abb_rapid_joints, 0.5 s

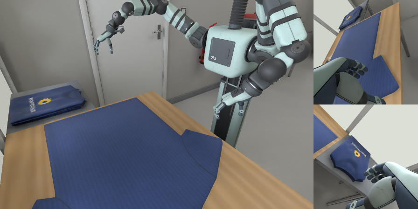R joints 144 43 26 75 43 -17 -46, 605 -433 255, 4 0 -100, 98 -20 4, 67, tips 13 0 105, 18 78 106, 3 80 105, -10 80 102. L joints 145 -1 -47 123 -62 -19 -53, 395 280 156, -16 0 -99, -73 68 12, 67, tips 13 0 105, 18 -78 106, 3 -80 105, -10 -80 102. Torso joints 684. Base. Camera 912 569 517, -47 -71 -52, -83 56 0
T_ROB_R: MoveAbsJ [144.0,43.4,25.7,74.9,43.1,-17.5,-46.4], vmax, fine, tool0;
T_ROB_R: g_MoveTo 66.7;
T_ROB_R: Set_thumb [12.8,-0.3,104.6];
T_ROB_R: Set_index [17.6,78.4,105.6];
T_ROB_R: Set_middle [3.4,79.6,105.3];
T_ROB_R: Set_ring [-10.5,79.8,102.2];
T_ROB_L: MoveAbsJ [145.4,-1.2,-47.1,122.9,-61.7,-19.2,-52.7], vmax, fine, tool0;
T_ROB_L: g_MoveTo 66.8;
T_ROB_L: Set_thumb [12.8,0.5,104.7];
T_ROB_L: Set_index [17.6,-78.4,105.6];
T_ROB_L: Set_middle [3.4,-79.5,105.2];
T_ROB_L: Set_ring [-10.5,-79.7,102.1];
Set_torso [683.9];
Set_base [0.0,0.0,0.0];

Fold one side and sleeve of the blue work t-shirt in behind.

T_ROB_R: MoveAbsJ [145.6,46.5,27.6,85.4,40.5,-15.8,-51.8], vmax, fine, tool0;
T_ROB_R: g_MoveTo 40.8;
T_ROB_R: Set_thumb [12.7,13.2,104.6];
T_ROB_R: Set_index [17.6,64.8,105.6];
T_ROB_R: Set_middle [3.4,64.4,105.3];
T_ROB_R: Set_ring [-10.4,65.5,102.3];
T_ROB_L: MoveAbsJ [143.3,-2.0,-45.6,126.3,-59.4,-10.9,-52.3], vmax, fine, tool0;
T_ROB_L: g_MoveTo 32.9;
T_ROB_L: Set_thumb [13.8,-25.2,102.6];
T_ROB_L: Set_index [17.6,-61.8,104.6];
T_ROB_L: Set_middle [3.4,-65.3,104.3];
T_ROB_L: Set_ring [-10.5,-65.4,102.2];
Set_base [0.0,0.2,0.0];
